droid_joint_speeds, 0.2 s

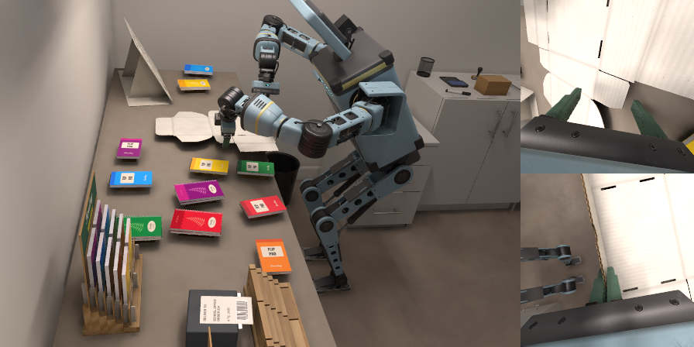R joints 143 43 -106 129 -81 52 -8, 410 -67 59, 5 45 -89, 100 1 7, 3. L joints 120 40 -78 83 108 -78 42, 601 163 71, 1 -49 -87, -1 87 -49, 90. Torso joints 307. Base. Camera 807 1685 882, -19 -82 -53, -98 17 10

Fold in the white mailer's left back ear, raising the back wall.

[-0.01, 0.12, 0.02, 0.09, -0.11, -0.11, 0.05, 1.00, -0.05, -0.08, -0.02, 0.01, -0.07, 0.09, 0.10, 0.19, 0.000, 0.000, 0.000, 0.00]
